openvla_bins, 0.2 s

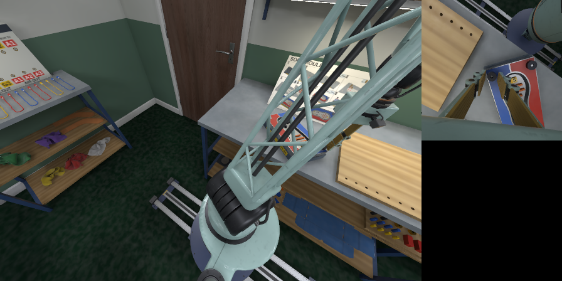R 523 19 641, 0 63 77, -99 -12 10, 38. Base. Camera 595, 0 -63 -77

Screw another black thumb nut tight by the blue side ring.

128 128 128 128 88 79 55 128 128 128
